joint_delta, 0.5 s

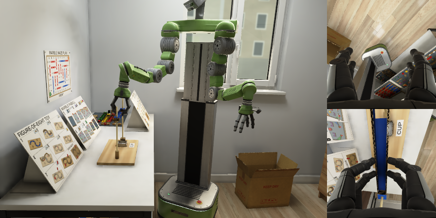R joints 5 18 42 46 38 -123 -80, 629 -268 1013, 11 -9 -99, -44 89 -13, 23, tips 18 -20 145, 18 20 145, -18 19 146, -18 -20 146. L joints 51 -21 16 117 122 145 -133, 247 398 923, 0 0 -100, 91 -41 0, 126, tips 18 74 147, 18 -74 147, -18 -74 147, -18 74 147. Torso joints 838. Base. Camera 1772 506 1350, -89 -39 -22, -41 91 4

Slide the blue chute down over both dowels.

R501538347462385720401485t500519492i500473487m500472487r500528487 B500500500
